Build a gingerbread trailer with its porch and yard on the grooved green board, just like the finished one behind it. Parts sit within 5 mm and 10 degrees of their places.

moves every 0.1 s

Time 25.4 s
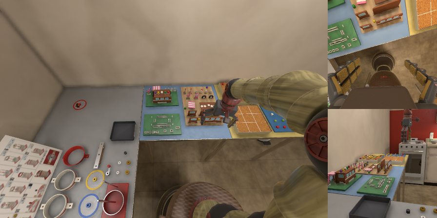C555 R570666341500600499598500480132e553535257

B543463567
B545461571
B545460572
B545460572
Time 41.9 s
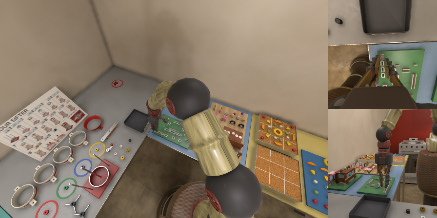C555 R486717361500600499545501589016e516566300

R530470504
R545477507
R555484508
R558488509
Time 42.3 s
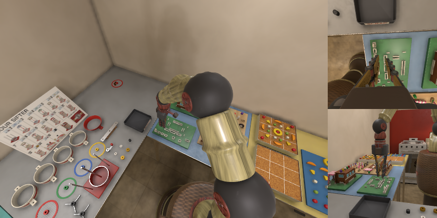C555 R502707365499600499545501589020e526560298

R558490509
R558491509
R558492508
R558494509
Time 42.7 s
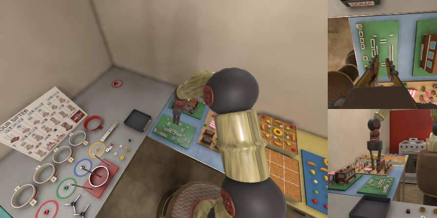C555 R525704369499600499545501589020e538558298

R558495509
R558496509
R559496509
R559497509
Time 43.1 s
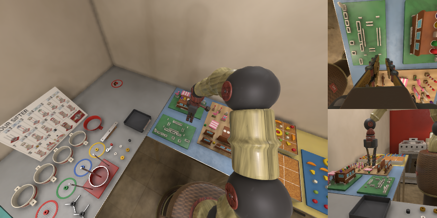C555 R548702373499600499545502589020e549558300

R559497510
R559497509
R559498509
R558499509
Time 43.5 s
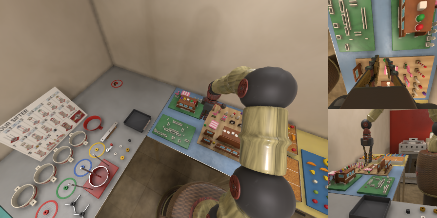C555 R572702377499600499545501589020e560560302

R558500509
R558500509
R559501509
R559502509
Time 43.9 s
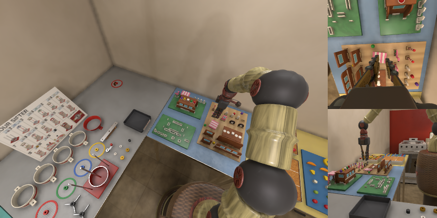C555 R592702381499600499545502589020e572565305

R558503509
R557503509
R557504508
R557506509
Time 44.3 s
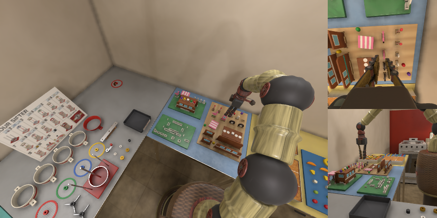C555 R619705386499600499545502589020e584573309

R556508509
R553511508
R545515507
R533518505
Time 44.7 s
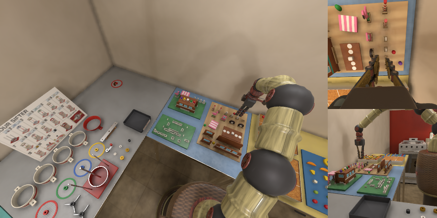C555 R640710389499600499545502589020e595585313

R517516503
R504512501
R498505499
hold
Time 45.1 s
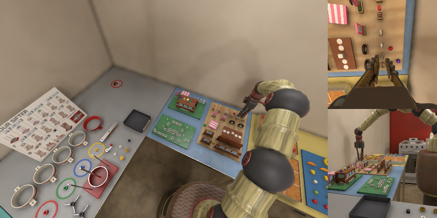C555 R645716390499600499545501589020e598590314

hold
hold
hold
hold
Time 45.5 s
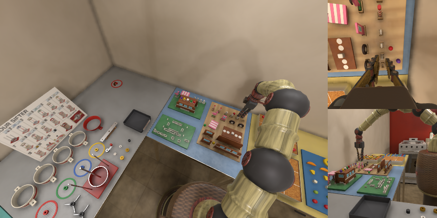C555 R645716390499600499545501589020e599590314

R497498500
R496498499
hold
R498498499
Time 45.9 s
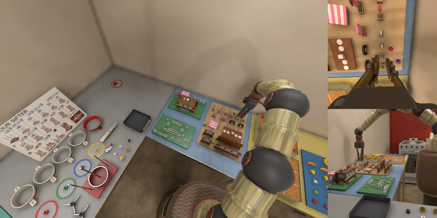C555 R645716390500600499545501589020e598590314

hold
hold
R499506499
R499514499500499500500
R499519498
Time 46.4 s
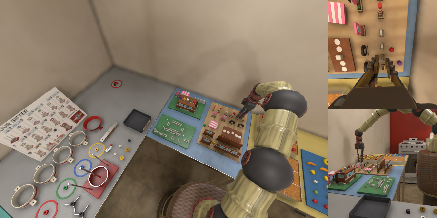C555 R645720390499600499544501590020e599592315

R499516500
R499509499
hold
R499497499
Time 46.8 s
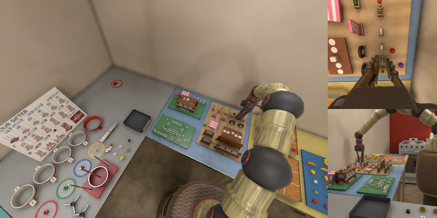C555 R645724390499600499544501590020e599595316

R499497499500500500487
hold
R499498500
hold
